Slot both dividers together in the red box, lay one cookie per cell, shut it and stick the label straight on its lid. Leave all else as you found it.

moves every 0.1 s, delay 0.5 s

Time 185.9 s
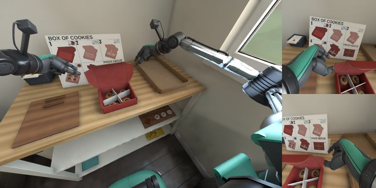C544 R498560378434574490484499599018t515524624i515570626m506543574r490540566l479539559e598540304 L428561346552574543562501422018t515476624i516430626m507457574r490460566l479461559e381549233

R487511498497500499500t500505500i500494500 L510514511497503499500t500496500i500506499
R485514497i500494500 L513516512498503499500t500496500
R489511496t500504500i500493500 L512512508t500496500i500504500
R494506496t500504500i501493500 L508506503t500496500i500503500
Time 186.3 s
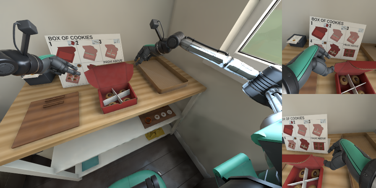C544 R498560378434574490484499599018t515524624i515570626m506543574r490540566l479539559e598540304 L428562347552574543562501422018t515476624i516430626m507457574r490460566l479461559e381549233

R498501498i501493500 Li500503500
Rt500504500i501493500 Lt500496500i500504500
Rt500504500i501493500 Lt500496500
Rt500504500i501493499 Lt500496500i500504500
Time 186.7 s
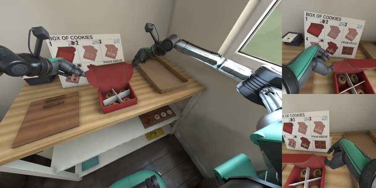C544 R493564377435575487484502599010t515529624i515564626m506543574r490540566l479539559e595541306 L432567350555574538559498419011t515472624i515436625m507457574r490460566l479461559e383551237

Rt500504500 Lt500496500i501504500
Rt500504500 L500499499t500496500i501504500
Rt500504499i500495499 Lt500496500i501504500
Rt501512496i502487495m500500498r500500498l500500498 Lt500496500i500504500
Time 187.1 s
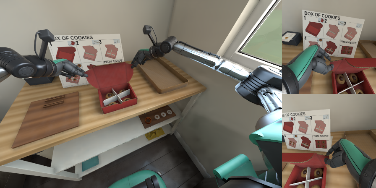C544 R492565377435575488484502599001t515533624i516555626m506543574r490540566l479539559e595541306 L433568351555574539559498420004t515467624i516440625m507457574r490460566l479461559e383552238

Rt502519492i504478490m500500497r500500497 Lt500496500i500504500
Rt502522491i504479490m500500497r500500497l501500497 Lt500499500
Ri504481491m500500497r500500497 Lt500492497i501508497m500500499r500500499l500500499
R500499499500502500500t503522491m500500497r500500497l501501498 L501500499499498500500t502483493i503516493m500500497r500500497l501500497
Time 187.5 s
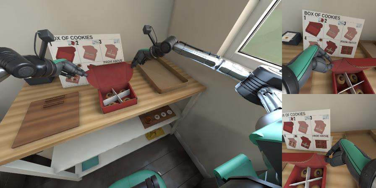C544 R492565377435575488484502599000t515536625i517552626m506543574r490540566l479539559e595541306 L433568350555574539559498420000t515463624i517444625m507457574r490460566l479461559e383552238

R501500497500513499500m500500497r500500497l501501498 L502501497499486500500t502477490i504520490
R502500495500525499500 L503501495499474501500m500500497r500500497l501499497
R502500493500530499500t503521491i504480490m500500497r500501497l500500498e498496502 L505501494499468501500i504520490m500500497r500500497l501500497e511502520
R501500493501531499500e492497506 L505501494499468501500t503479491m500500497r500500497l500500498
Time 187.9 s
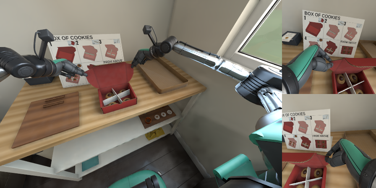C544 R492565377435575488484502599000t515537624i517549625m506543570r490540562l479539556e595541306 L433568350555574539559498420000t515462625i516447626m507457574r490460566l479461559e383552238

R500500493501531499500m500500497l500500498 L505501495499469501500m500500497r500500497l500500498
R500500493500529499500t505521492m500501498r499501498l500501498 L505501495499471501500
R500499492500523500500 L506501494499476501500t506479491m500500497r500499497l500499498
R500499490501517500500 L507501493499482500500
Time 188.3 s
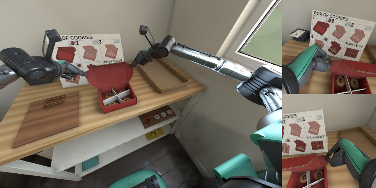C544 R493565376435575507513502599000t514537624i517549625m506543567r491540559l479540554e595540306 L434568349540575553581498441000t514460624i517448625m507457570r490460562l479461555e386553243

R499499488500512501500t507521492m500501499r500502499l500501499 L509501492500489499500m500500497
R497500487498507503500 L510501493501493497500m500499498r499499498l500499499
R495500487498503504500 L513501494501497496500t508481493m500499498
R493500487498501504500t508518493 L515500496502500495500e504501503
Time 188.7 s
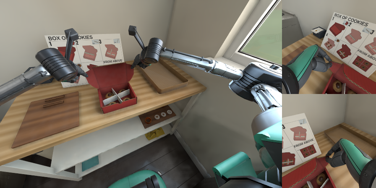C544 R493565373443575532550502586000t512537623i517549625m506544564r490542556l479541552e588540310 L435567347516575564597498478000t512459623i516447625m507456566r490460559l479460553e394554254

R490500487498499504500 L517500498502502495500t508484493r500498499l500499499
R488500488497497505500 L516500500502503496500
R486501491497496505500 L515501503502503496500
R486501493498496505500 L513501505502503495500
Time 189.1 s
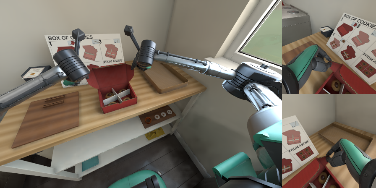C544 R493565369445574538561505579000t512540623i517551625m506545563r490543556l478542551e586541311 L438567344510574567599495490000t512456622i516445626m507456563r490458557l478459551e398556258

R486501495498496505500 L512500506502504495500
R488501496498496504500e498499501 L510500506502504495500t501478491
R491500497499497503500 L508500504
hold
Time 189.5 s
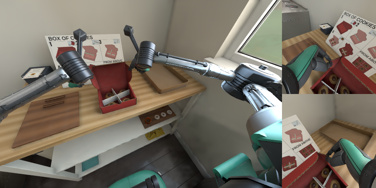C544 R490564365440571536560511580000t515539623i517551625m506545563r490543556l478542551e586542311 L444567344516571569599490488000t517459624i516446625m507455563r490457556l478458551e399557259

Lt499484493i503516493
Lt499483492i503518492
Lt499482492i504519491
hold
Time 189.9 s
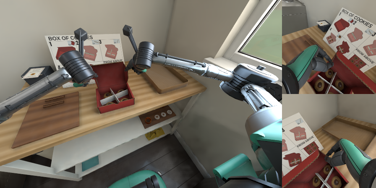C544 R486565363435568532556515581000t516537624i517550625m506545563r490543556l478542551e585542312 L447568346522569570598484485000t519456623i517450624m507455563r490457556l478458551e400558259

Li503521490
Lt499481491i504521490
Lt498489495i502513494m500499498r500499498l500499499
Lt497498499i500504499m500499497l500499498
